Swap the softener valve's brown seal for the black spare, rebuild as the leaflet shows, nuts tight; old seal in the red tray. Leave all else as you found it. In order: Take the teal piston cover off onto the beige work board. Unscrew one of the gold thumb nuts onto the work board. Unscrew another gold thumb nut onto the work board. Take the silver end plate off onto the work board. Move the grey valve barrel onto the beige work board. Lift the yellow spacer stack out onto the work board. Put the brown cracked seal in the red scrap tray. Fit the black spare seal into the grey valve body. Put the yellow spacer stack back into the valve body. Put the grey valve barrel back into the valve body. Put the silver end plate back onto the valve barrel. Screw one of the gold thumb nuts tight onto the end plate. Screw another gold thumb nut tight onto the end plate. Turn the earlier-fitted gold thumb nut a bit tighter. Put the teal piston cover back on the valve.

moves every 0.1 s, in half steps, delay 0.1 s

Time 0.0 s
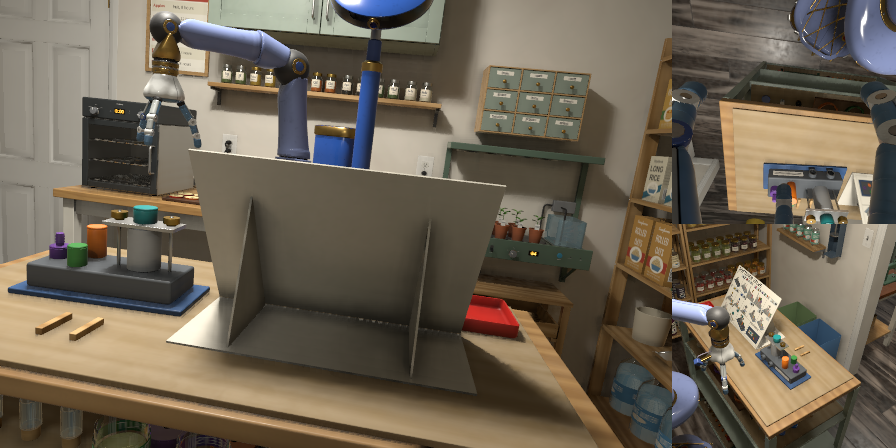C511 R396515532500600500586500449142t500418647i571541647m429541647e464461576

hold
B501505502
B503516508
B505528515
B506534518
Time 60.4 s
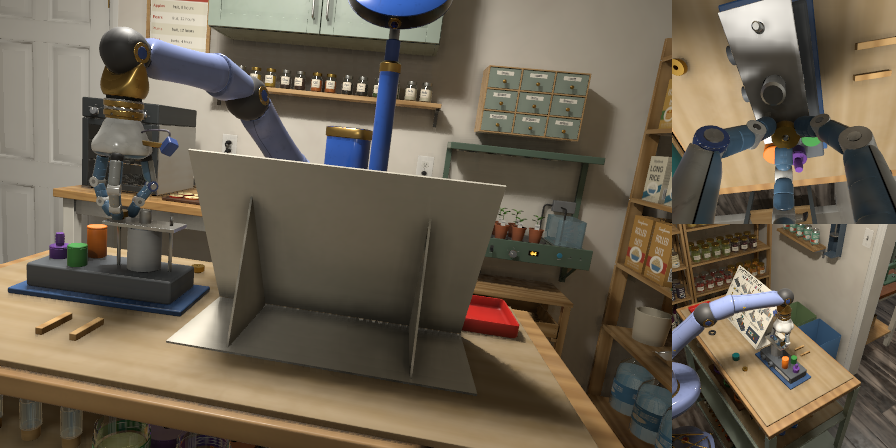C511 R414541441499600500444500417021t500483646i516510646m483509646e447487515

R502498500500378498500
R502498500500376498500i491492495m512496495
R502500500500376500500
R502498500502376500500
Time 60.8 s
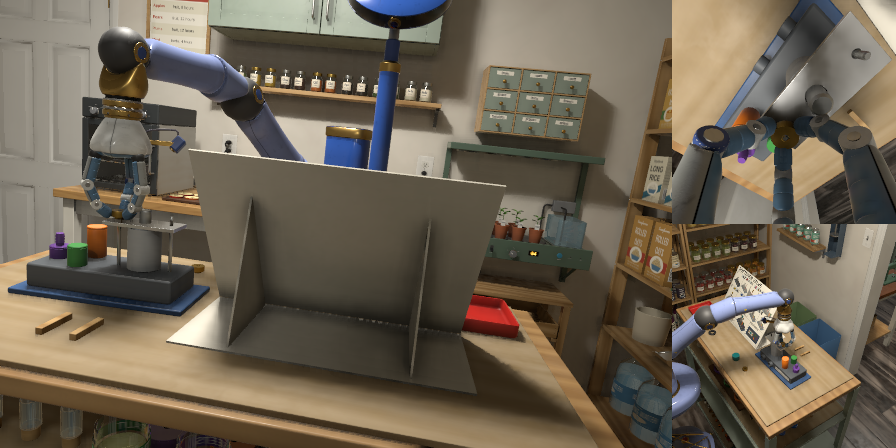C511 R414541441500600499519499402021t500483646i515510646m483509646e445487516

R502500502502378500500i495488495m514498494
R502502500500376500500i498485495m515500494
R504502499500376502500
R504500501500376502500i493490495e482506504
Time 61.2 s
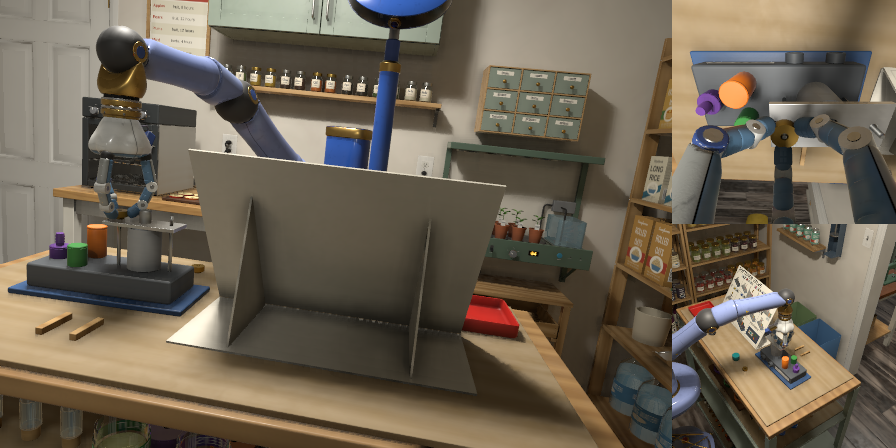C511 R414541440501600499588499453021t500482647i516510646m484509646e442489516

R504500501502378500500
R502500502502376500500m510498496
R502500502500378500500
R502500502500378498500
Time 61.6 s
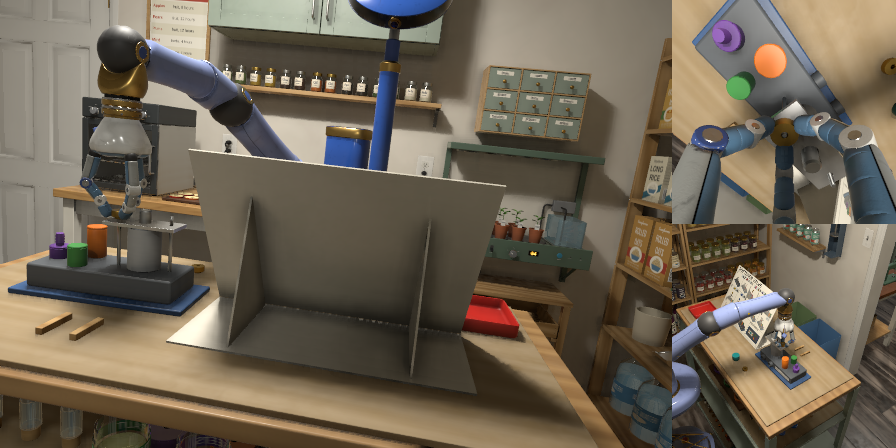C511 R414541440500600500592500540021t500482647i517509646m485509646e439491517

R502500502502378498500
R502502502502396500500
R502504502500440500500i490490494m510503496
hold
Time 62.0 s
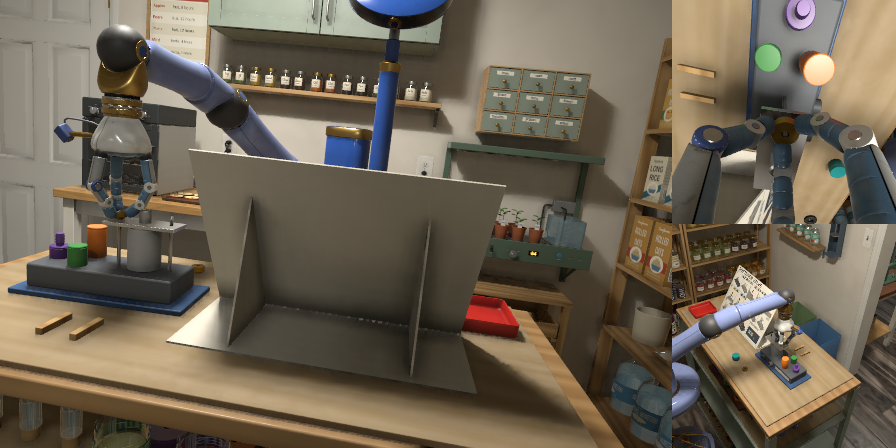C511 R415541440501600500537500593020t500482647i518509647m486508645e437493517

Rm508500497
R500502500500500502500
Rt500505498i493495497m504499499
R500500500t500501500i499499500m501500500
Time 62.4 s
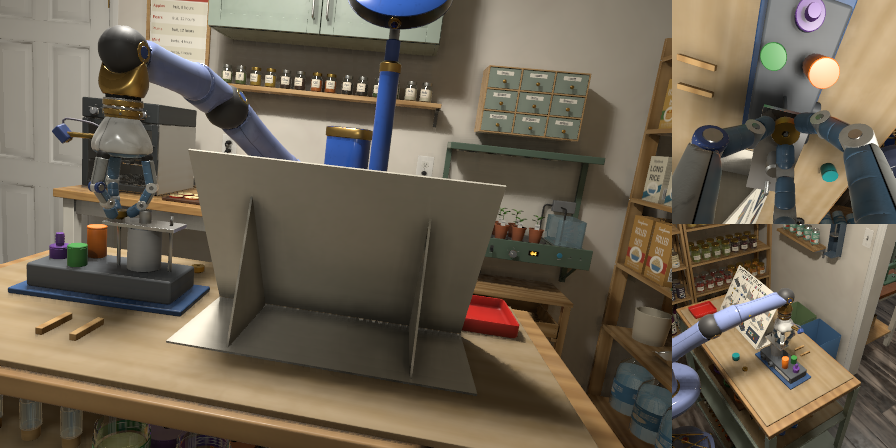C511 R415541440500600500534500594021t500482647i519508647m487509645e436492517

R498496502500508500500t500499500i501500500m499500500
R496490502500526500500t500498500i501500500m499501500
R494488503500552500500t500498499i501501499m498501499
R496490501500586500500m499501499
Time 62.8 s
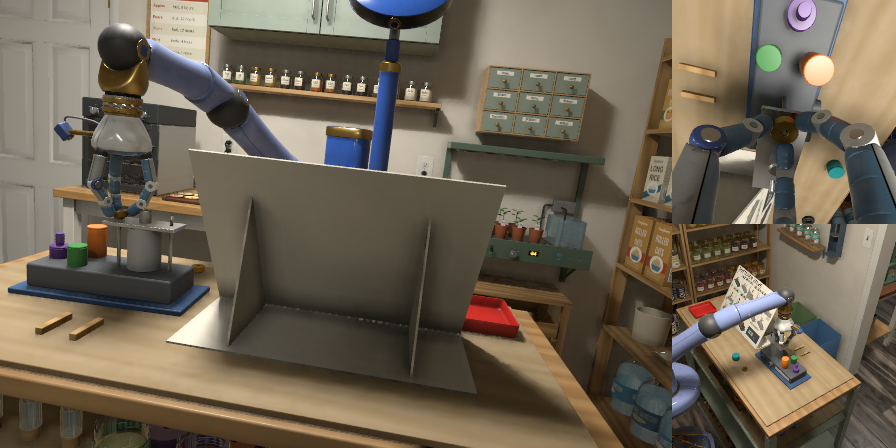C511 R414540440500600500545500589025t500479647i520509647m485510646e437492517

R498496500500612500500t500499500i501500500
R500498500500622500500t500498500i500501500m498501500e508494499
R500500500500622500500i499501500m497501501
R500500500500622500500t500499500
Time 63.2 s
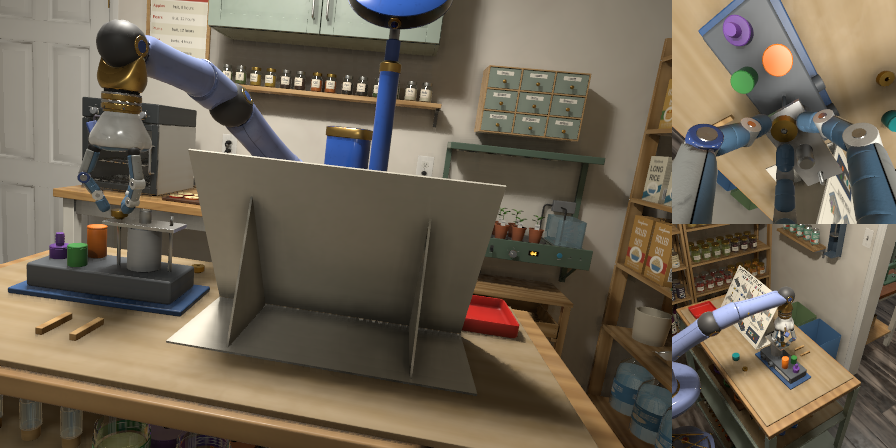C511 R414539440500600500595500530027t500478647i521510646m483511645e439491516

R500500500500622502500i499501500m498500501
R502498500500620502500
R500498500500622500500
R500500500500624500500
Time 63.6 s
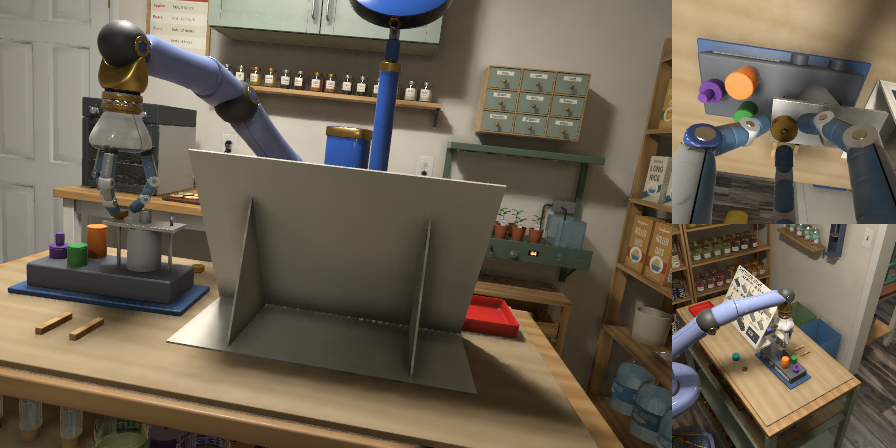C511 R414539440500600500584500445029t500477647i520511646m481511646e442489516

R500500502500624500500
R502498500498622500500
R500498500498620500500
R500500500500620500500
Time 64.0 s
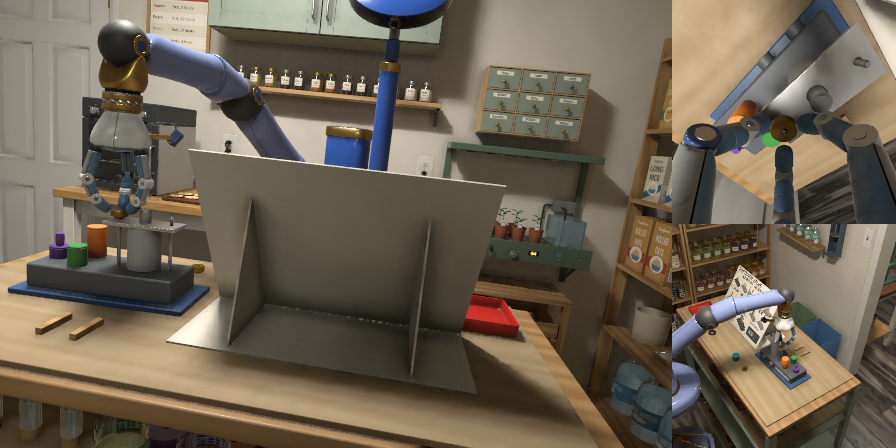C511 R414539440500600500509500400029t500477647i520511646m481511646e445488515

R500500500500620500500e505500495
R500500500500622500500
R498500500500622500500
R500498500498622502500
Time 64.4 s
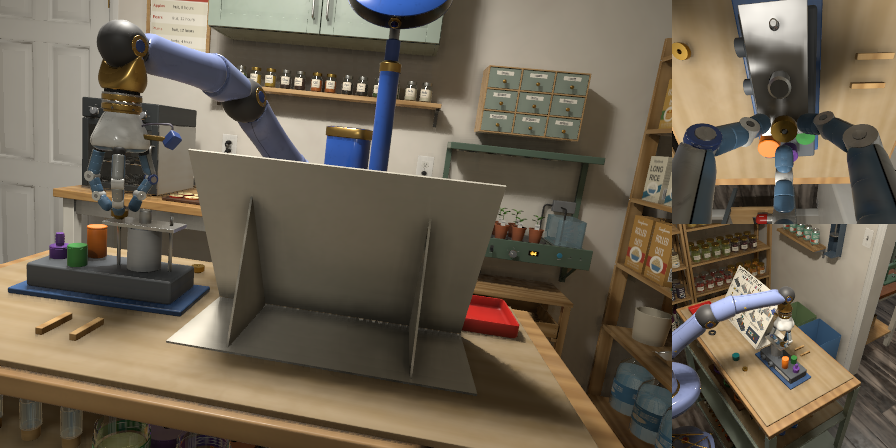C511 R414539440500600500428500430029t500477647i520511646m481511646e447488514

R502498500498622502500
R502498502500622500500
R500500500500622500500
R500500500500622500500
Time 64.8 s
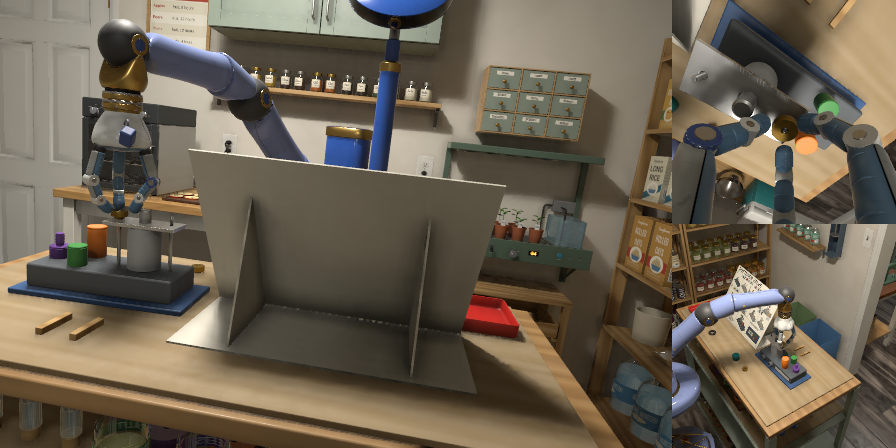C511 R414539440500600501401500512029t500477647i520511646m481511646e450487512

R500500500498622500500
R500500500498622502500
R500500500500622502500
R500502500500622500500
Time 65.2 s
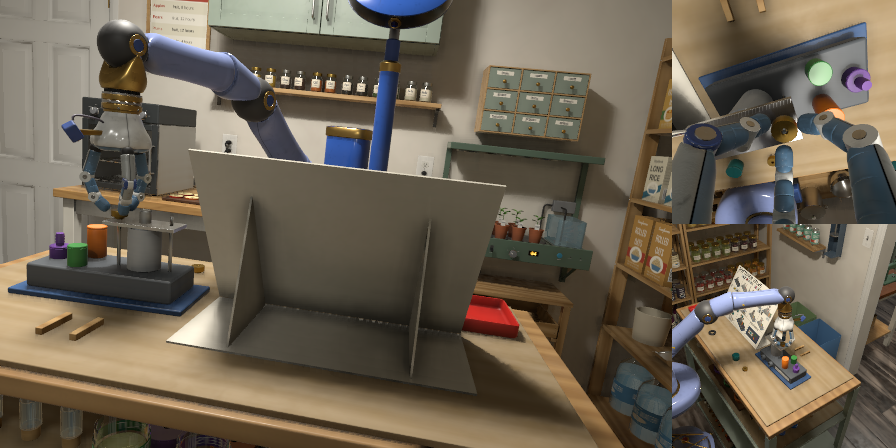C511 R414539440500600500457500590029t500477647i520511646m481511646e453487510

R500508500500610500500
R500512502500582500500
R502512500500552500500
R500508500500524500500
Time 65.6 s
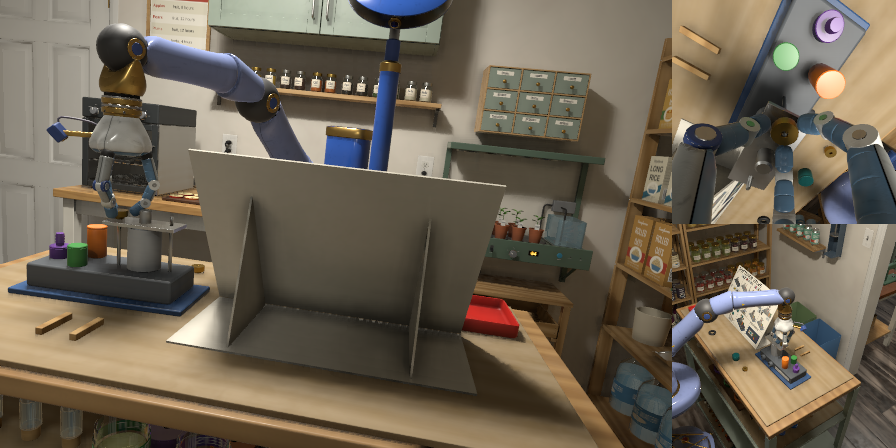C511 R414541440501600500515500599029t500477647i520511646m481511646e455487510

hold
hold
Rt500502500i499499500
Rt500505500i496498500m503498500
Rt500505500
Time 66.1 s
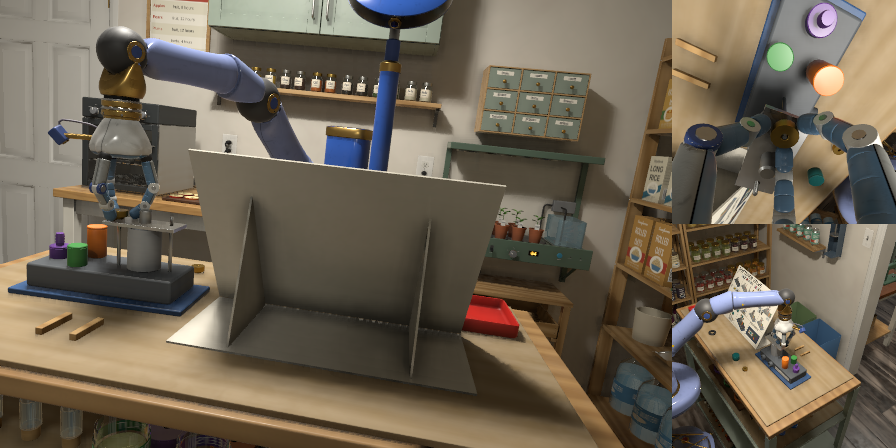C511 R414542440501600500521500598028t500478647i519511646m481511646e455487510

Rt500505500i496498500m503498500
Rt500500499i500500499
Rt500504498i495497498m504498498
Rt500507497i491495496m508496497
Rt500510496i488493494m510494495
R500498500500498500500
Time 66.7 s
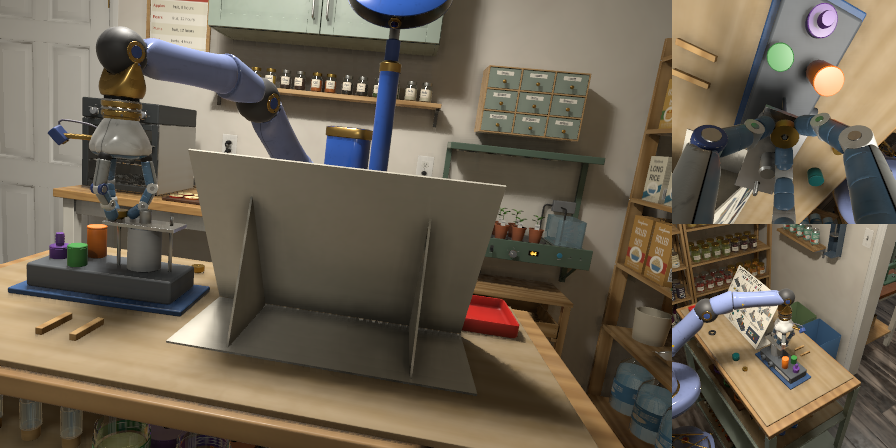C511 R414542440501600500520500598021t500482646i517510646m484509646e455487509

R500498500500472500500
R500498502500436500500
R500498502500406500500m510496495e485496512
R500498500500386500500
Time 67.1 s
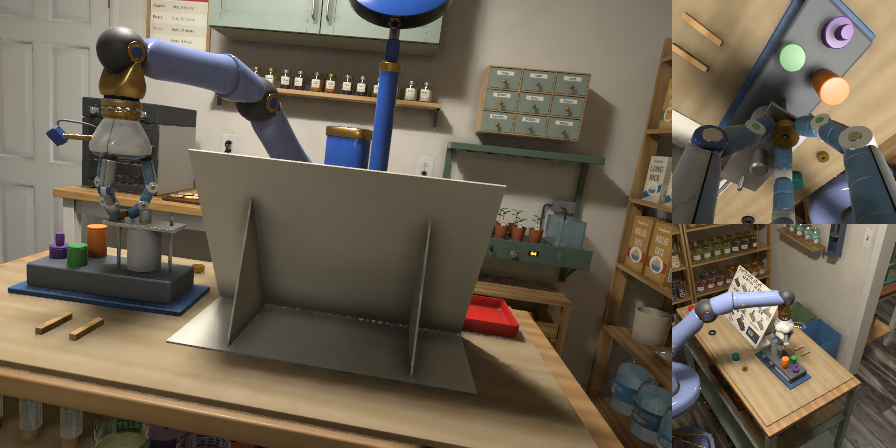C511 R414542440500600501480500598021t500482646i516510646m484508646e454487511

R500498500500378500500
R502498500500378500500
R502498502500378498500t500507497i491492495m511496495
R500498502500376498500
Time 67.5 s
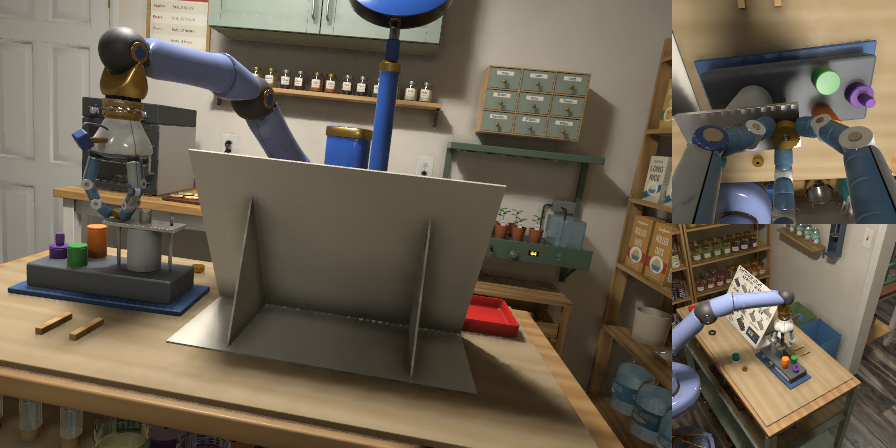C511 R414542440500600500412500547021t500483646i516511646m484509646e451487512

R500498500500376500500
R502498500500378500500
R502498500502378500500
R502498500502378500500
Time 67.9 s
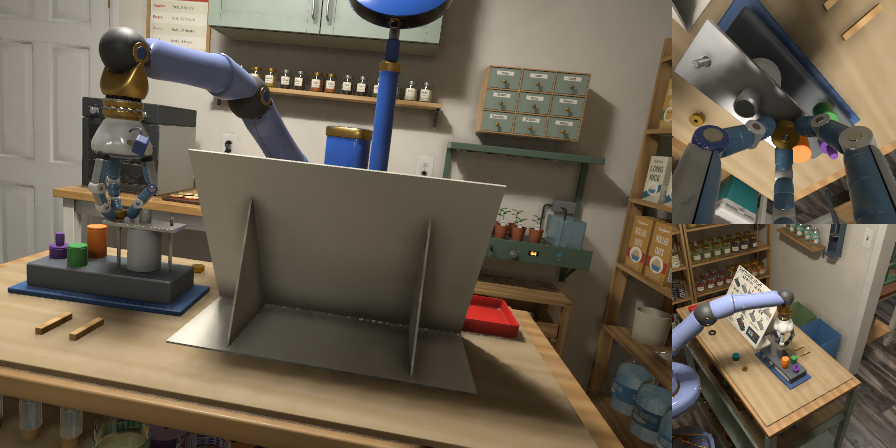C511 R414542440500600500404500471021t500483646i516510646m484509646e449486514

R502498500500376498500
R502498500500376498500
R504498499502378500500
R504498499502376500500e481508506
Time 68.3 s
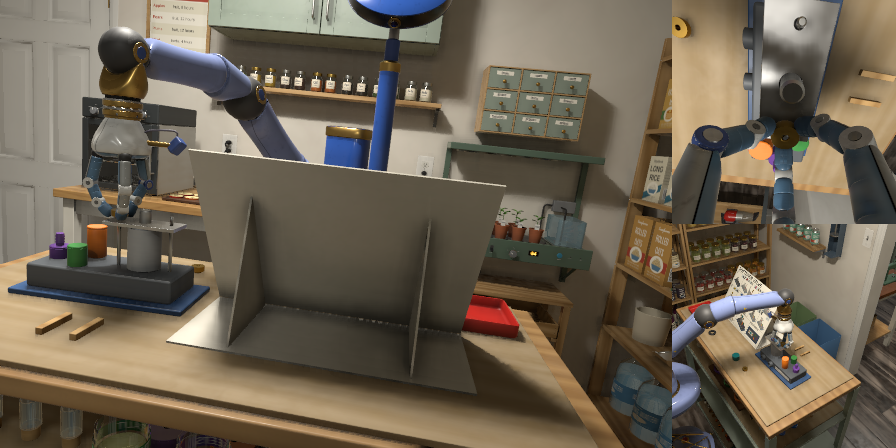C511 R414541440500600500463500407021t500483646i516510646m484509646e447487515

R504498499502376498500
R504498499500376498500
R504500499500376500500i492491495m513497494
R504502501500376500500t500509496i498487497
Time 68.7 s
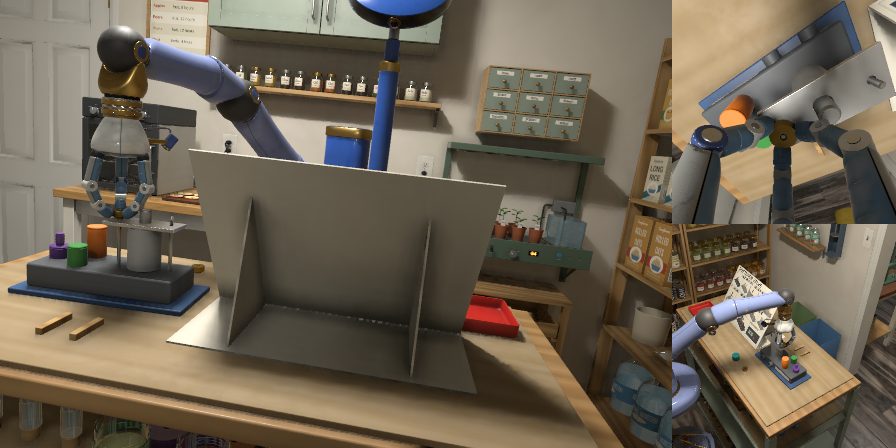C511 R414541440500600499549499413020t500481647i510513645m483508646e443488516

R502504502502376500500i501487497m511497495
R502500502502376502500
R502502502500378500500i497490496m508495496
R502502502500378500500
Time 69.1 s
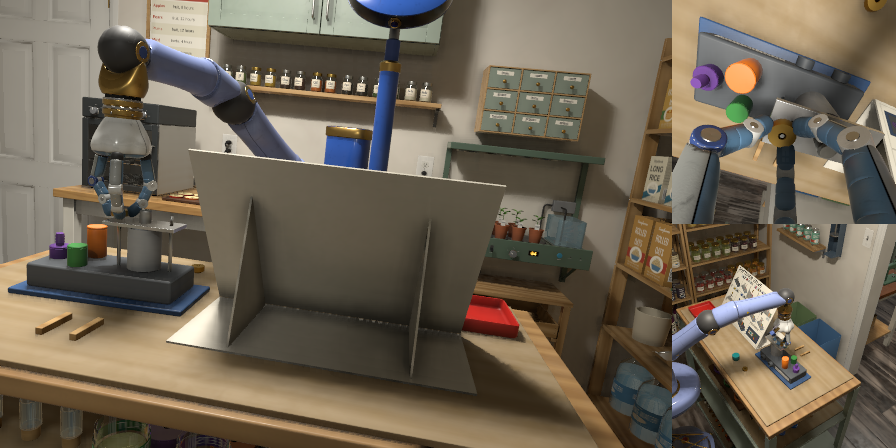C511 R414541440500600500599500485020t500480647i515509646m486510645e440490517

R500500500500378500500i495492497m506495497
R502500500502378500500
R502502500502376500500m505494497e482514500
R502502500500378500500
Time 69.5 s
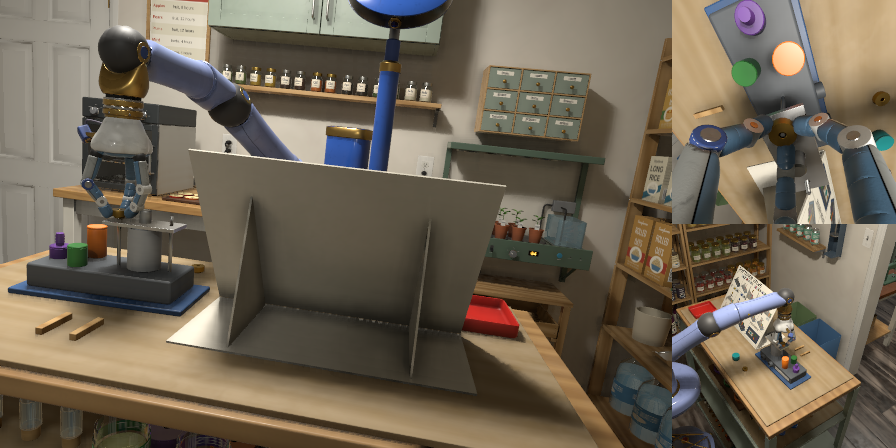C511 R415541440500600500566500575020t500480647i516510646m485507645e437492517

R500504500500416500500t500512495i493489495m506498497
R500504498500464500500
hold
hold
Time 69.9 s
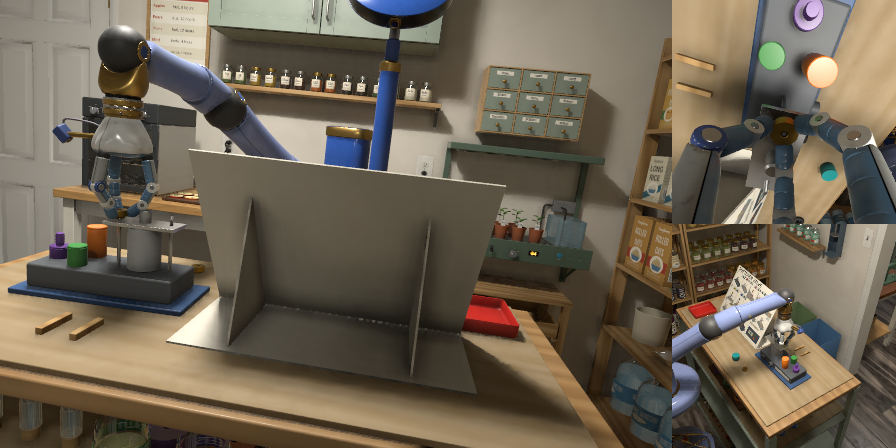C511 R415541440501600500533500594021t500481647i517509647m486509645e435493517

Rt500509496i492492495m505496498
R500498498500504500500t500504498i497496498m502498499
R498492500500520500500t500499500i501500500m499500500
R494488501500544500500t500499500i501500500m499500500
R494488501500578502500t500498500i501501500m499501500
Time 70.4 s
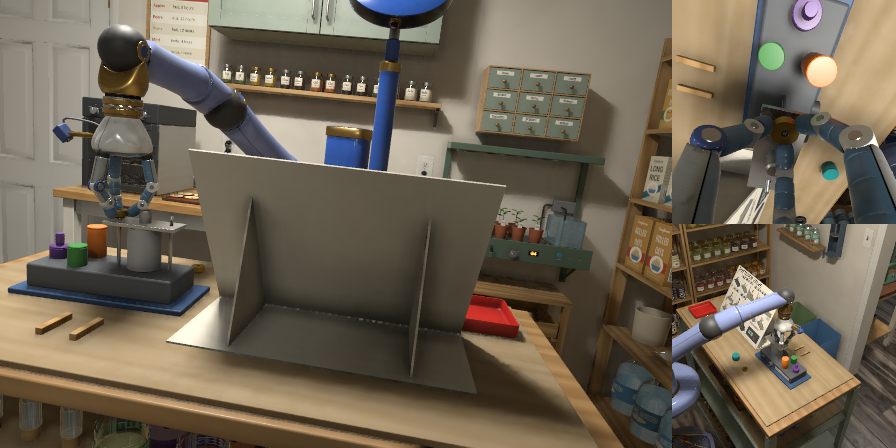C511 R415540440501600500538500592023t500480647i518510647m485509645e436493517

R498494502500606502500t500498500i501501500m499501500
R500498500500618500500
R500500500498622500500m499500500
R500500500500624500500m498501501
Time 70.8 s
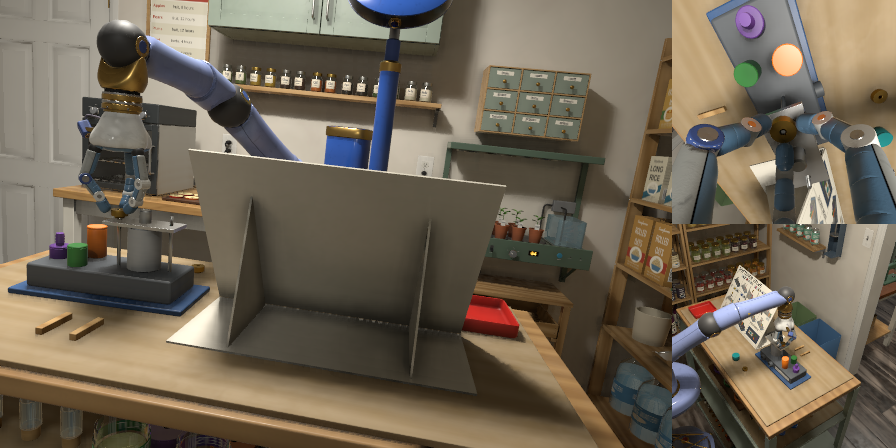C511 R414539440500600500588500547026t500478647i519510647m484510645e438491516

R500500502500622500500i500501500
R500498500500622500500m498501501
R502498500500622500500
R500500500500622500500e508498497
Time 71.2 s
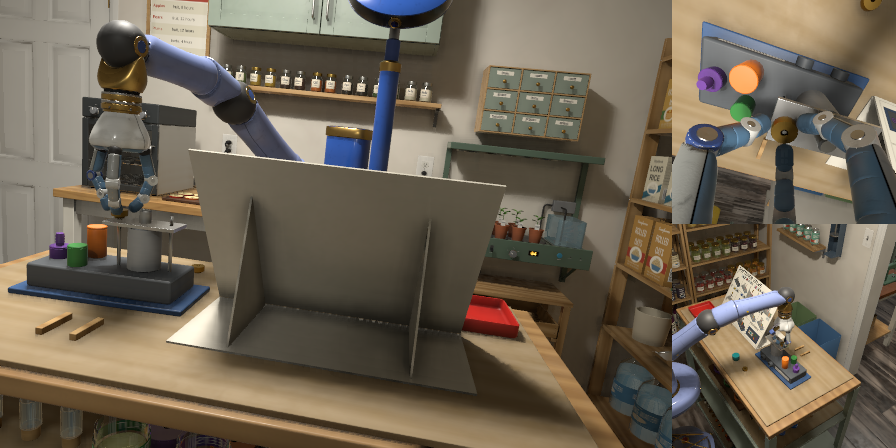C511 R414539440500600500587499450028t500478647i519511647m482511646e442489516

R500500500500622502500m499500500
R500500500500622502500
R502498500500622500500
R500500500498622500500
